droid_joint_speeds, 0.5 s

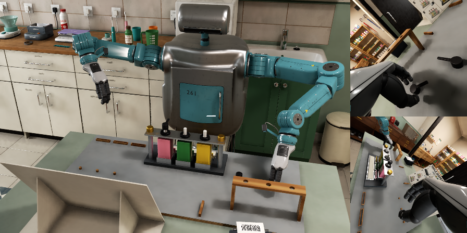R joints 145 77 -112 108 115 -71 -13, 462 -328 253, -1 1 -100, 72 70 0, 32, tips 15 23 124, 24 70 125, 6 70 125. L joints 118 67 -123 107 64 -43 47, 552 338 45, -1 0 -100, -99 12 1, 38, tips 15 -21 124, 24 -73 125, 7 -74 125. Torso joints 242. Base. Camera 1622 247 834, -86 -21 -46, -24 97 0

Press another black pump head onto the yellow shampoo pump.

[0.00, 0.00, 0.00, 0.00, 0.00, 0.00, 0.00, 0.66, 0.000, 0.000, 0.000, 0.000, 0.000, 0.000, 0.000, 0.000, 0.000, -0.06, -0.01, 0.00, -0.02, -0.07, 0.04, 0.05, 0.61, 0.000, 0.000, 0.000, 0.000, 0.000, 0.000, 0.000, 0.000, 0.000, 0.000, 0.000, 0.000, 0.000]
